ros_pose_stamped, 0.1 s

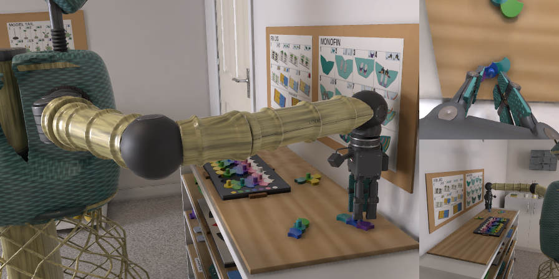R 780 -548 51, -1 0 -100, 20 98 0, 30. Base. Camera 329 -1420 479, 12 96 -26, 99 -13 -5
pose: {position: {x: 0.7805, y: -0.5484, z: 0.0515}, orientation: {x: -0.098, y: -0.995, z: 0.000, w: 0.003}}
gripper: {position: 0.0300}
base: {forward: 0.0000, left: 0.0000, turn_left: 0.000}

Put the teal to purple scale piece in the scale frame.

pose: {position: {x: 0.7806, y: -0.5481, z: 0.0437}, orientation: {x: -0.098, y: -0.995, z: -0.001, w: 0.002}}
gripper: {position: 0.0220}
